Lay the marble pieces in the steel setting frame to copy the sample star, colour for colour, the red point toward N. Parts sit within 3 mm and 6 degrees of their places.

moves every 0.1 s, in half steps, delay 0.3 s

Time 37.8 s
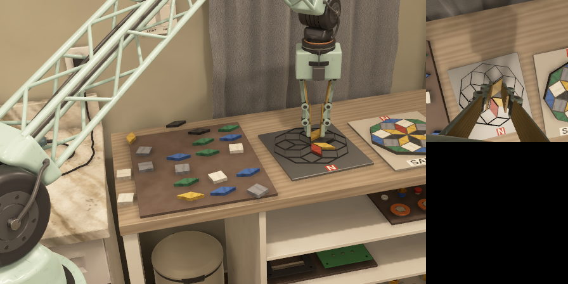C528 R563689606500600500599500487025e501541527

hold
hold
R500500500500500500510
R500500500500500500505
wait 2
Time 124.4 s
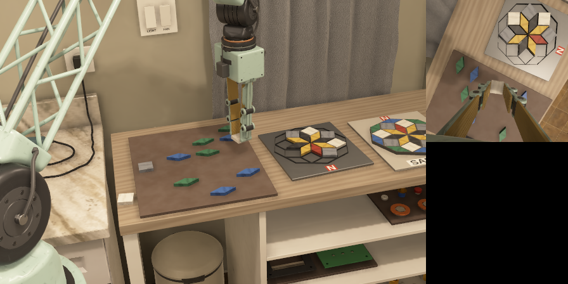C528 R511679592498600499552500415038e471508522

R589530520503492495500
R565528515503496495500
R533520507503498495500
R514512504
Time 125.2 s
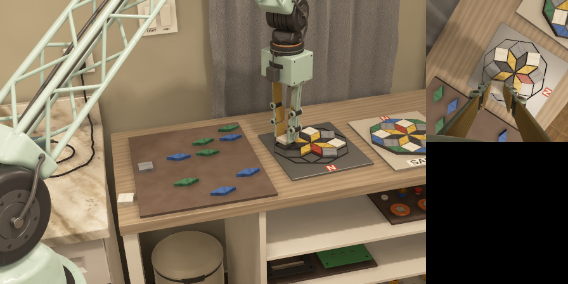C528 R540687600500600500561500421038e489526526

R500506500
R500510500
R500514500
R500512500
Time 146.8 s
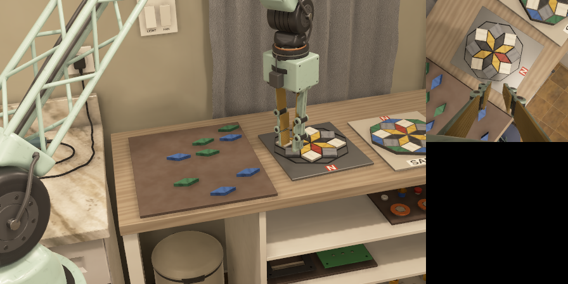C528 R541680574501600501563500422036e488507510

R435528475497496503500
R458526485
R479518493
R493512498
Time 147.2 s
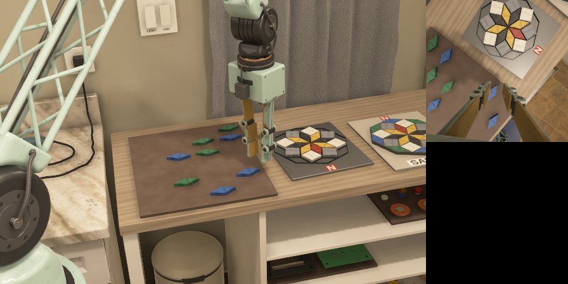C528 R517683565502600501567500426036e478500510

hold
hold
hold
R500506500
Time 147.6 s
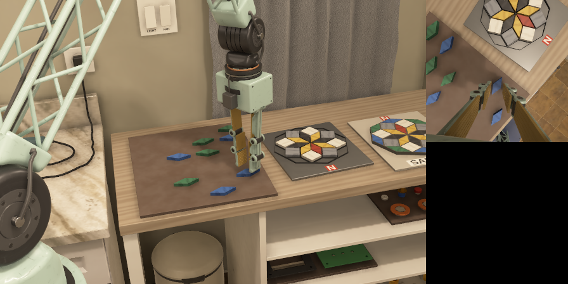C528 R511687563501600500568499427036e476501512

R500512500
R500516500
R500514500
R500510500
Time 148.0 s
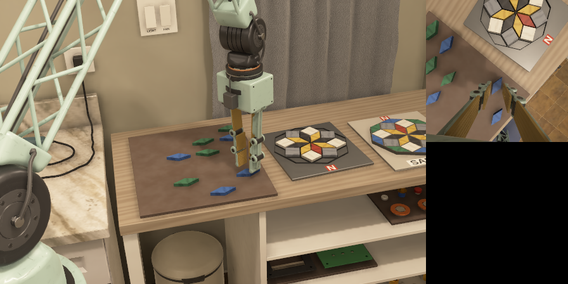C528 R511687563500600500568500427036e477502512

R500506500
R500504500
R500502500500500500486
hold
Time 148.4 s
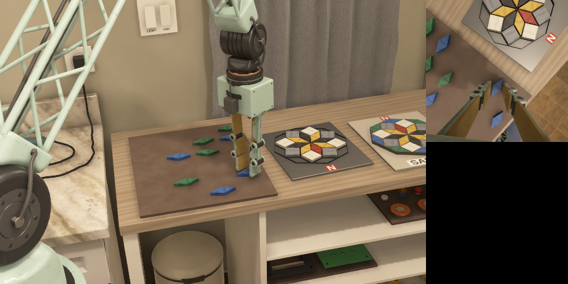C528 R511690563500600500568500427036e478503513

hold
hold
hold
hold
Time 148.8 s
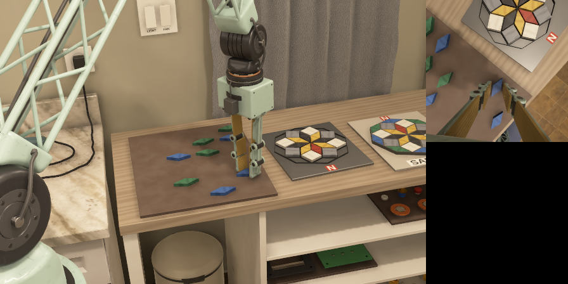C528 R511691563500600500568500427035e478504514

R500500500500500500495
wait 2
R500494500
R502484499
R511466501
R526456505
R555456511501502502500
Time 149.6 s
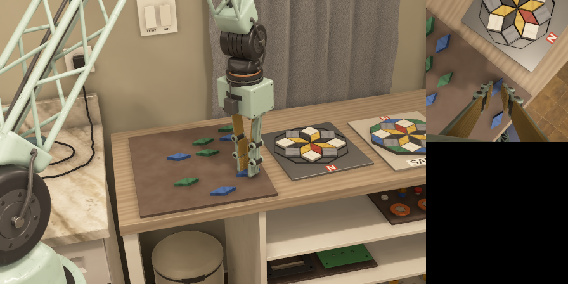C528 R511690563500600500568500427026e478504513

R584466518501504502500
R604480522500506500500
R610494523499506498500
R613506524501506498500
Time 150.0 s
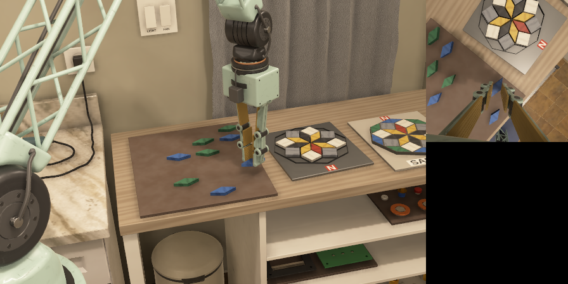C528 R517682564501600500568500426026e478500509

R615512523501506498500
R613520524501506496500
R607528524503506495500
R584532518
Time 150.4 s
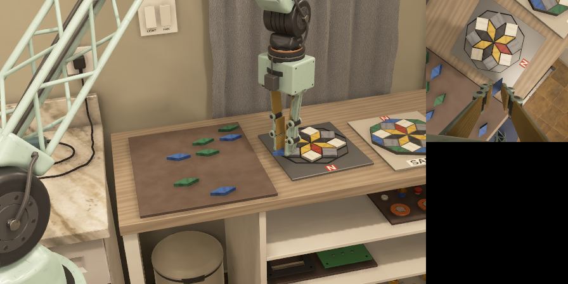C528 R539680569498600499564501424026e490507509

R560530512503502495500
R531520508
R513512502
hold
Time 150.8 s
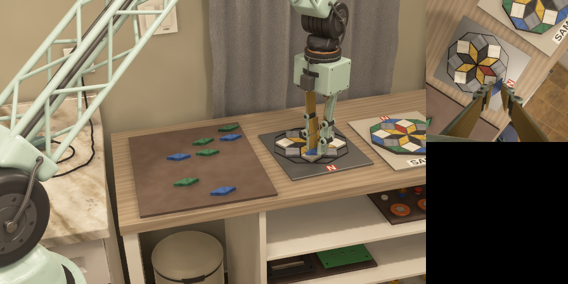C528 R560684574497600499562501421026e502520511

hold
hold
R498506501
R500510500
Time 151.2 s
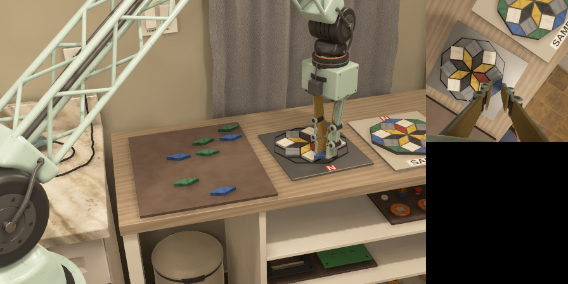C528 R564687575500600500561500421026e504523511

R500512500
R500510500
R500508500
hold
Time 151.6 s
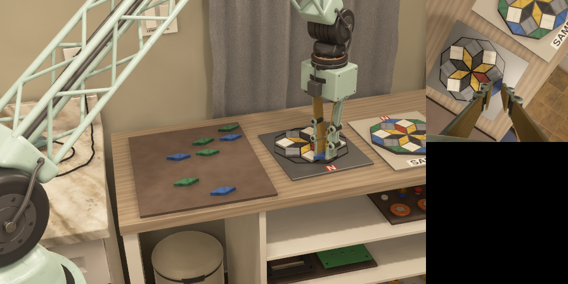C528 R564688575500600500561500421026e504524512

hold
R500500500500500500510
R500500500500500500505
hold
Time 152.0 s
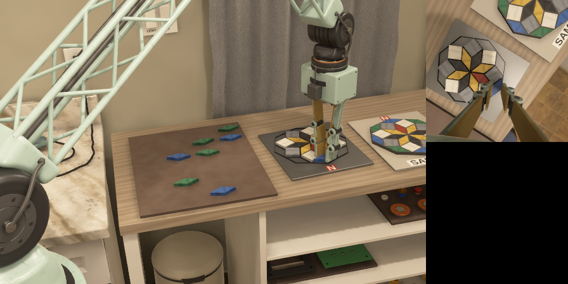C528 R564690575500600500561500421026e505525512

hold
hold
hold
hold
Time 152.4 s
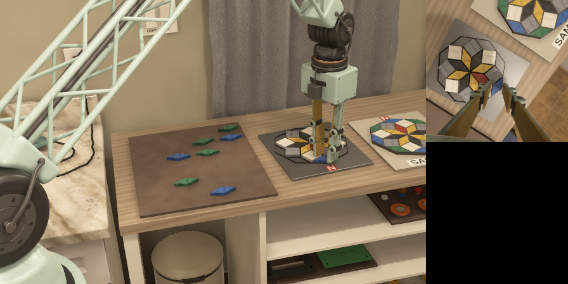C528 R564690575500600500561500421032e505525512

hold
R500494500
R498486501500500500506
R495468504
R487456512
R468458528
R450470543
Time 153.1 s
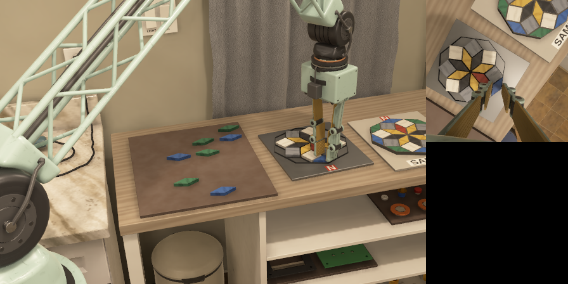C528 R564689575500600500561500421031e504524512

R432484559
R420492571498498501500
R414500577
R413502575500498500500
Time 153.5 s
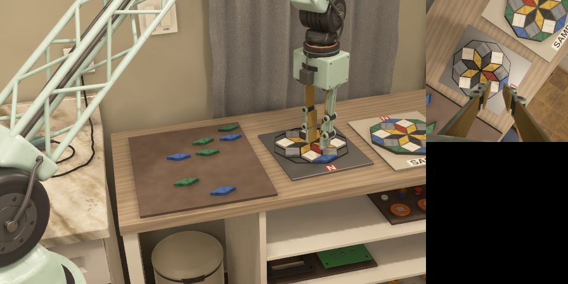C528 R558681580500600501561500421037e499519512

R413500575
R413500575502498501500
R413500575
R413500575501498502500
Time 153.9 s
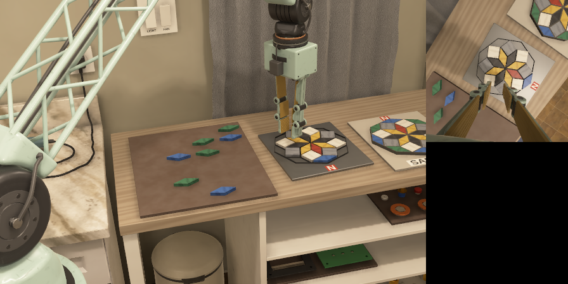C528 R540680595501600499562499421037e488519521

R414502577
R416508576502498501500
R420518569502498501500
R428524560
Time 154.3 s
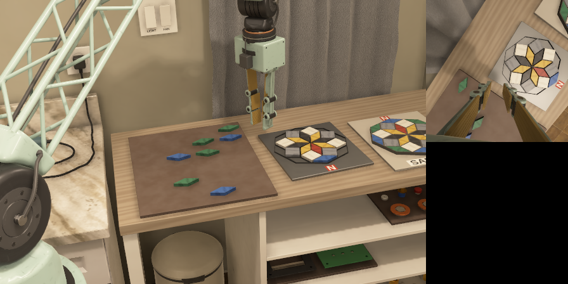C528 R522680610501600499563499422037e476521530

R449530546
R468526528
R487520512
R495510505
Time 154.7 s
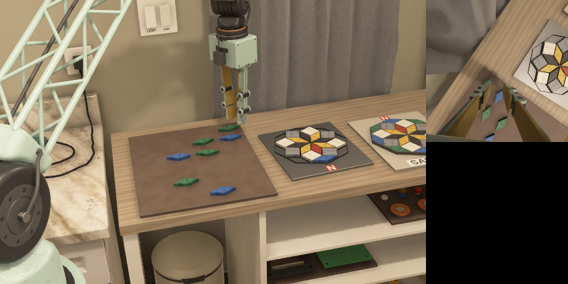C528 R505683624501600499563498423037e466527539

hold
hold
hold
hold
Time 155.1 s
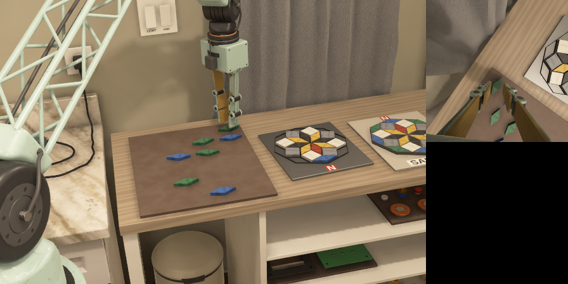C528 R500687628501600499564499423037e464530542

hold
R500506500
R500512500
R500516500
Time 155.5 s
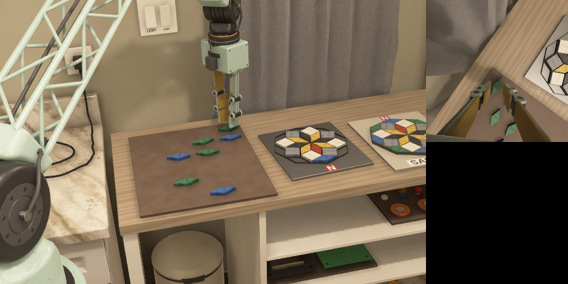C528 R500687628500600500564500423037e464530542

R499514498
R500510500
R500508500
hold
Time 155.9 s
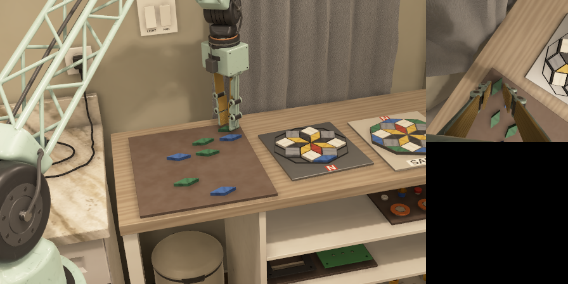C528 R500689628500600500564500423037e465531543

R500502500500498500486
hold
R500500500500500500500
hold
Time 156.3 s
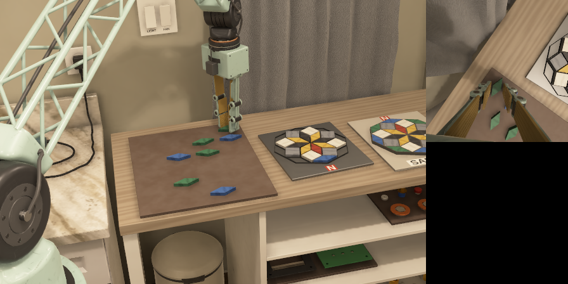C528 R500691628500600500564500423037e465532543

R500500500500500500495
hold
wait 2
R500492500
R500484500
